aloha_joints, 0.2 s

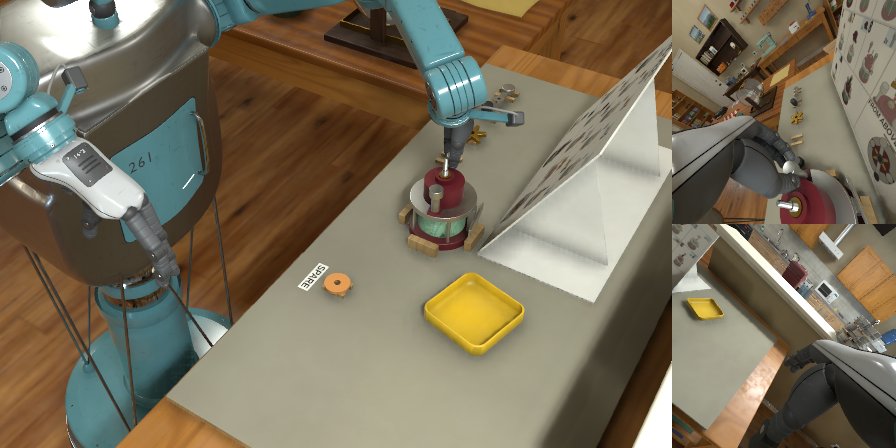R joints 141 69 -83 119 -85 98 -130, 433 -305 316, 0 0 -100, 100 0 0, 96, tips 15 -12 123, 21 106 124, 4 106 125. L joints 125 15 -124 64 109 -112 158, 561 238 136, 0 1 -100, 50 -86 -1, 17, tips 14 -30 125, 24 -62 126, 7 -62 126. Torso joints 224. Base. Camera 993 -702 944, -42 60 -68, 83 55 -3
[2.180, 0.256, -2.157, 1.123, 1.906, -1.961, 2.765, 0.17, 0.014, -0.030, 0.125, 0.024, -0.062, 0.126, 0.007, -0.062, 0.126, 2.453, 1.208, -1.440, 2.072, -1.481, 1.708, -2.271, 1.00, 0.015, -0.012, 0.123, 0.021, 0.106, 0.124, 0.004, 0.106, 0.125, 0.224, 0.000, 0.000, 0.000]

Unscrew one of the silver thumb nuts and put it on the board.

[2.243, 0.337, -2.148, 1.381, 1.736, -1.832, 2.529, 0.20, 0.014, -0.028, 0.125, 0.024, -0.064, 0.126, 0.007, -0.064, 0.126, 2.447, 1.210, -1.445, 2.075, -1.486, 1.702, -2.270, 1.00, 0.015, -0.012, 0.123, 0.021, 0.106, 0.124, 0.004, 0.106, 0.125, 0.226, 0.000, 0.000, 0.000]
